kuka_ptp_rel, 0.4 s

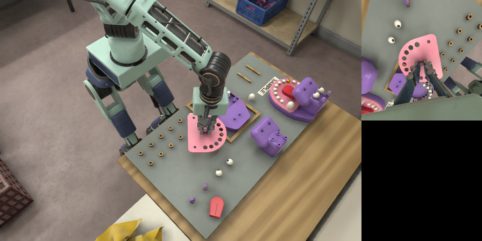R joints 51 33 59 109 -33 58 68, 480 -39 95, 0 0 -100, -70 -71 0, 13. Torso joints 309. Base. Camera 741 -418 865, -38 38 -85, 70 71 0

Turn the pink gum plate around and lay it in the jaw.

PTP_REL {A1 2.23, A2 4.22, A3 11.32, A4 3.66, A5 -6.94, A6 3.25, A7 -30.82}
GRIP(0.0)
